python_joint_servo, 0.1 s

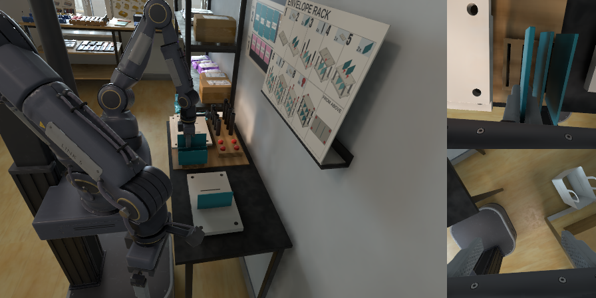R joints 16 -11 -30 120 -23 56 -17, 208 -451 242, 0 0 -100, -33 -95 0, 110. L joints -10 31 -10 131 -40 24 39, 333 196 95, 0 0 -100, 1 -100 0, 3. Torso joints 517. Base. Camera 250 -751 772, 21 78 -59, 98 -19 9
right.servo_j([0.284, -0.195, -0.531, 2.103, -0.402, 0.981, -0.301])
right.gripper.move(0.110)
left.servo_j([-0.168, 0.535, -0.176, 2.285, -0.691, 0.417, 0.674])
left.gripper.move(0.003)
torso.move(0.517)
base.move(0.000, 0.000, 0.000)

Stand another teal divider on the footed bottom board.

right.servo_j([0.284, -0.195, -0.531, 2.103, -0.402, 0.981, -0.300])
left.servo_j([-0.151, 0.402, -0.101, 2.273, -0.600, 0.573, 0.593])
left.gripper.move(0.000)
